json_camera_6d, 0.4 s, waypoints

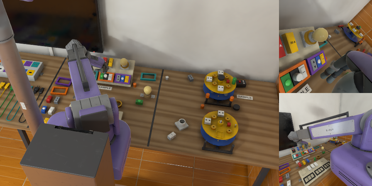R -228 -120 1749, 1 69 73, 99 -11 9, 43, tips 15 19 122, 23 76 123, 7 77 123, -8 31 78, -18 32 70. Base. Camera 1312, 0 -69 -72
{"arm": {"position": [-0.228, -0.120, 1.749], "rotation": [-0.144, -0.716, 0.683, 0.989, -0.114, 0.090], "gripper": 0.043, "thumb": [0.015, 0.019, 0.122], "index": [0.023, 0.076, 0.123], "middle": [0.007, 0.077, 0.123], "ring": [-0.008, 0.031, 0.078], "little": [-0.018, 0.032, 0.070]}, "base": [0.000, 0.000, 0.000]}

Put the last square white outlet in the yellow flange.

{"arm": {"position": [-0.323, -0.095, 1.773], "rotation": [0.018, -0.722, 0.692, 1.000, 0.009, -0.018], "gripper": 0.043, "thumb": [0.015, 0.019, 0.122], "index": [0.023, 0.076, 0.123], "middle": [0.007, 0.077, 0.123], "ring": [-0.009, 0.030, 0.077], "little": [-0.018, 0.032, 0.071]}, "base": [0.000, 0.000, 0.000]}
